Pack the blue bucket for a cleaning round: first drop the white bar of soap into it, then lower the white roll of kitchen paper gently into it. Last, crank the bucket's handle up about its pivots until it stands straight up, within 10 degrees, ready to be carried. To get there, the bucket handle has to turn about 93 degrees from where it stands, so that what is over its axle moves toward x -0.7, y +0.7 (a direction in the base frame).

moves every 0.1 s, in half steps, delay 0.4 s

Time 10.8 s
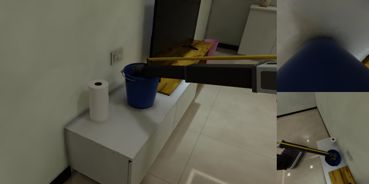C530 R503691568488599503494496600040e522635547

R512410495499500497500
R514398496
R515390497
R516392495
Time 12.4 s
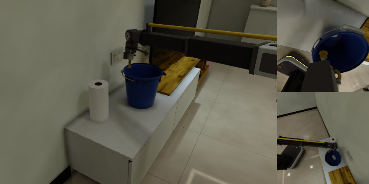C530 R494632547494600502494498600040e514581529

R434504429498500495500
R445504441
R461502459
R476502473
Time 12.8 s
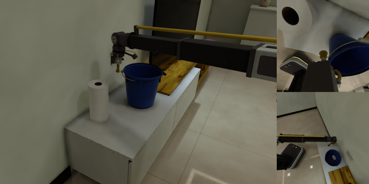C530 R478633530498600501494499600040e499581514

R490500490
hold
hold
hold
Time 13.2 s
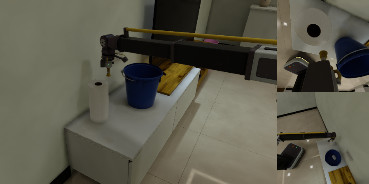C530 R467634519500600500494500600040e487582503

R497504494
R492512485500500500460
R487526477
R484536475
R487536482
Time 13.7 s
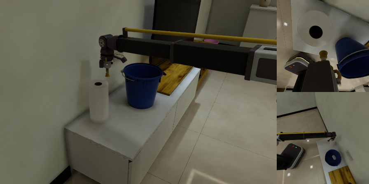C530 R466634518500600500494500600040e486582502

R495530493
R500524500
R500518500
R500512500
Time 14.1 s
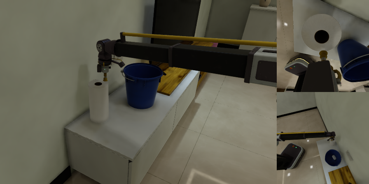C530 R464640514500600500494500600000e483587498

R500510500
hold
R500504500
hold
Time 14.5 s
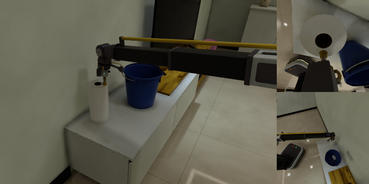C530 R463645513500600500494500600000e483592498

hold
R500490500
R500474500
R502448501
R505426503
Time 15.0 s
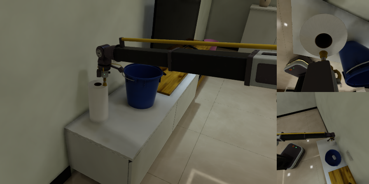C530 R463645513500600500494500600000e483593498

R513406509
R519396515
R526390516
R526390516
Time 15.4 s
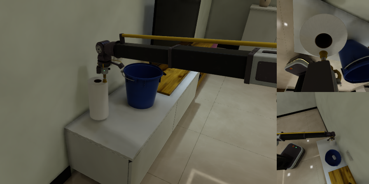C530 R464636513500600500494500600000e483584498

R526392519
R530392520
R537396524
R545400531
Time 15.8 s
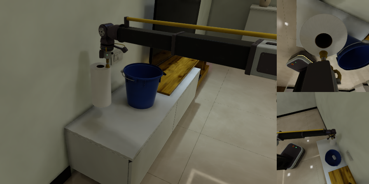C530 R468616516500600500494500600000e486569500

R556414539
R570426546
R580442554
R584460558
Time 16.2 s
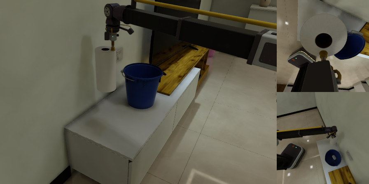C530 R475594521500600500494500600000e493549503

R590478561
R593490563
R593498563
R593498563
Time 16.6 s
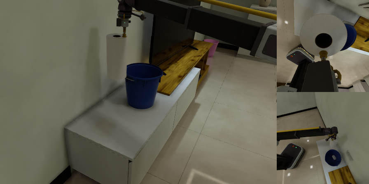C530 R490580531500600500494500600000e505535512

R593500563
R593498563
R582498555
R570498546
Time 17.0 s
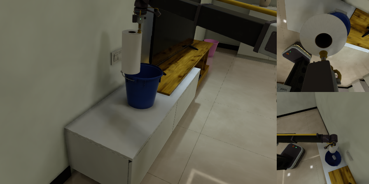C530 R510578544500600500494500600000e523532523

R548500532
R530500520
R513500509
hold
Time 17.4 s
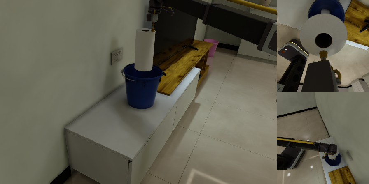C530 R528578557500600500494500600000e540532535

R500498500
hold
hold
R500510500
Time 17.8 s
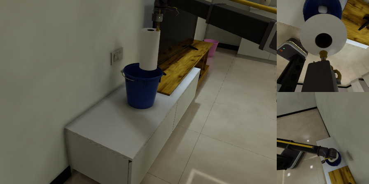C530 R534578561500600500494500600000e547532539

R502526501
R503550499
R504570500499500502500
R504588500
R504598502
R500598500
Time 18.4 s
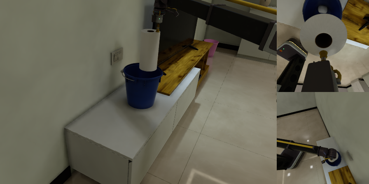C530 R534581561500600500494500600000e547534539

R500600500
R501602498
R500600500
R500592500
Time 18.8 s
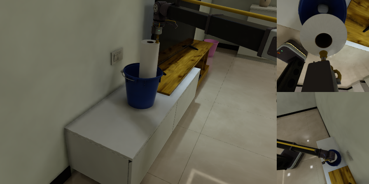C530 R535598561499600500494500600000e548550539

R500582500
R501562498
R500544500
R500536500
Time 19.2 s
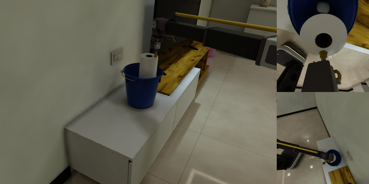C530 R535620561499600500494500600000e548570539

R500530500
R500526500
R500524500
R500520500
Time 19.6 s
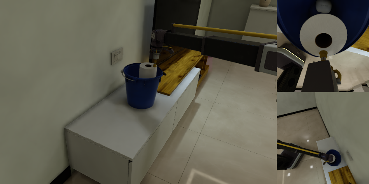C530 R535634561499600500494500600000e548583540

R500514500
R500508500
R500506500
R500504500
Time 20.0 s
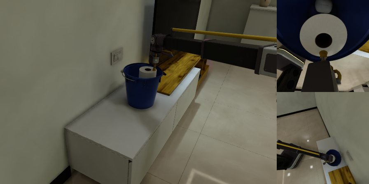C530 R535641561499600500494500600000e548588540

R500504500500500500530
hold
hold
hold
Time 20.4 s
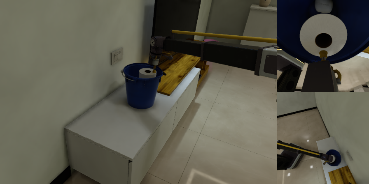C530 R535643561499600500494500600000e548591540

hold
hold
R500490500502500501500
R498476499504500497500
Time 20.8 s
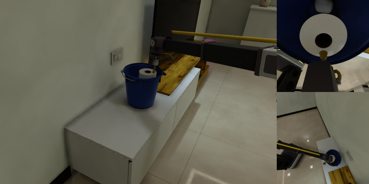C530 R535644561499600500494500600040e548591540

R490458497509500496500
R474448498513500493500
R444460495519500490500
R412480492522500489500
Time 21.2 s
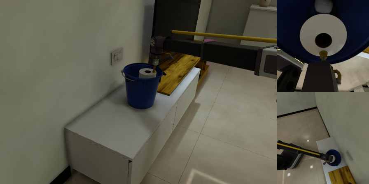C530 R535642561500600501494499600040e548589539

R395494489522500489500
R392498490522500489500
R393500488522500489500
R393500488522500489500
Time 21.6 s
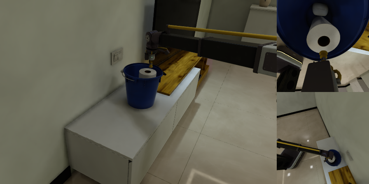C530 R526634560505599511493489599040e541583535

R391500488522500489500
R395504489522500489500
R405516491523500487500
R421532492525500486500
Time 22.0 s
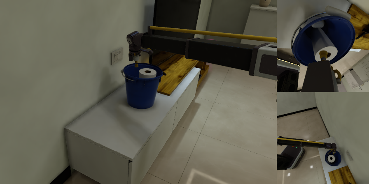C530 R504634558513595527492474596040e516584527

R453550495523500487500
R483560498519500490500
R500550500513500493500
R503534499508500498500
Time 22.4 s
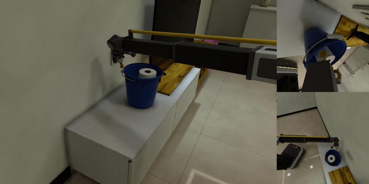C530 R483636556522588542489460591040e492588519

R502514501
hold
hold
hold
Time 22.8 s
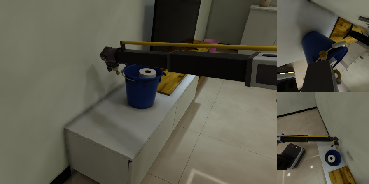C530 R479647555527581552486450585040e484602514

R504508505
R510516512
R516522517499500497500
R519522519
R520512513500500500500
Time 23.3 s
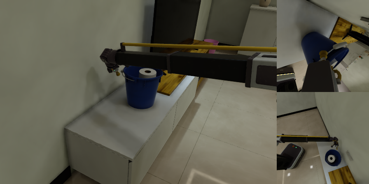C530 R479648556527580553486449585040e484604513

R519498508501500503500
R510486503503498506500
R502480501506496510500
R500474500508494515500
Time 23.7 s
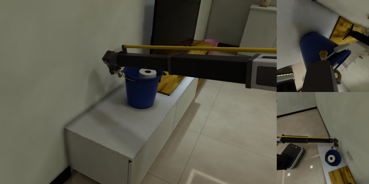C530 R482652559528580553486449585040e486607516

R500470500509494518500
R498468499511492522500
R499464497512492524500
R505460496506490528500
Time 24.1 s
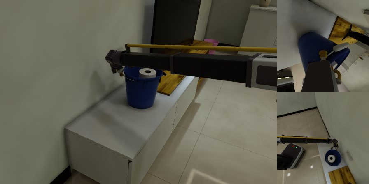C530 R484649560523580556487446583040e490606516

R512456495498490529500
R519450494495490531500
R524448490492488532500
R530448486491488534500
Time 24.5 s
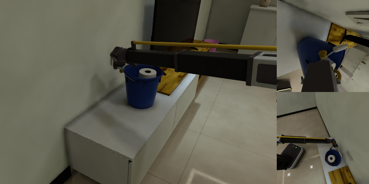C530 R484642559506578562492438578040e497600513

R533450484493488535500
R536454483495488536500
R539462482495488536500
R540470480492488536500
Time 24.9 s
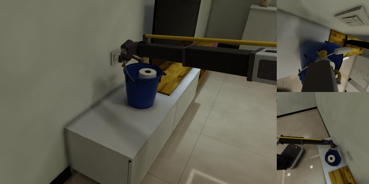C530 R489631557480579557500441581040e515588511

R540478480492486536500
R537484481495488536500
R533488484495488536500
R530490486497490532500
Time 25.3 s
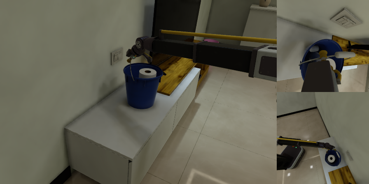C530 R496623554458574552507445583040e529584510

R526492489497492528500
R516496491497494519500
R512498495498496512500
hold
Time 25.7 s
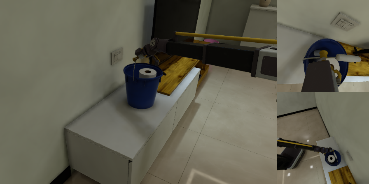C530 R504620550434561544514452587040e550586509

hold
hold
R493496496
R487490495
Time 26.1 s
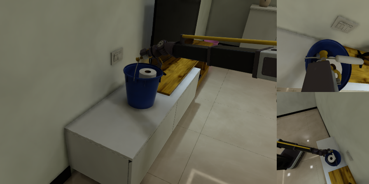C530 R507619549427554541516455588040e555588509

R483478493
R484466492
R488448489
R493432487
R495430488
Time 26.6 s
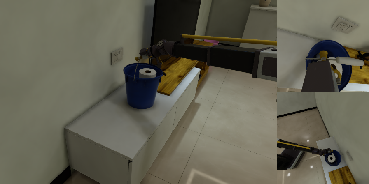C530 R506618548427554541516455588040e555587508

R494442490
R497460494
R498474495
R499488497
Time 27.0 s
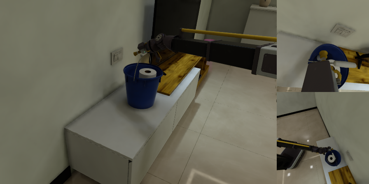C530 R503608546427555541516455588040e552578506

hold
hold
R500500500
hold
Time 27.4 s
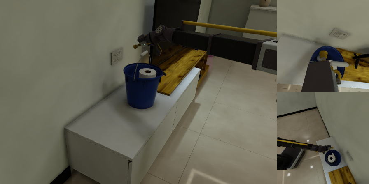C530 R502599545427555541516455588040e552570504

hold
hold
hold
hold
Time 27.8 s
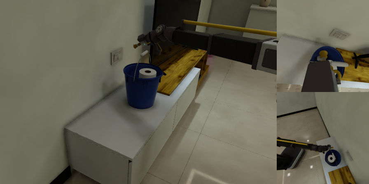C530 R502598544427555541516455588040e552570504

hold
hold
hold
hold
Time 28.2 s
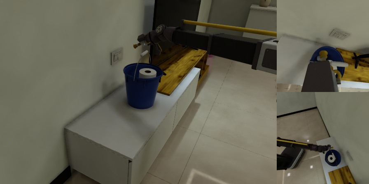C530 R502598544427554541516455588040e552570504

done
